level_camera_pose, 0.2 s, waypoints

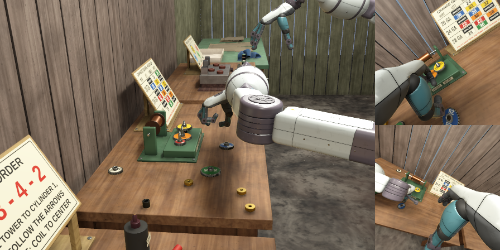R 330 252 1593, 0 100 0, -95 0 32, 119, tips 21 -14 152, 30 130 154, 6 130 155. L 87 549 1483, -6 100 2, 98 7 -17, 18, tips 25 -32 133, 25 -85 135, 9 -54 93. Camera 1483, -1 34 94, 100 4 0
R583563648500600500405500532119t500500500i500500500m500500500 L522637621494600502598507483018t500500500i500500500m500500500

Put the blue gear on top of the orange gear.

R582563648500600500405500532119 L532645616495600501599505487018t500499500m500500499
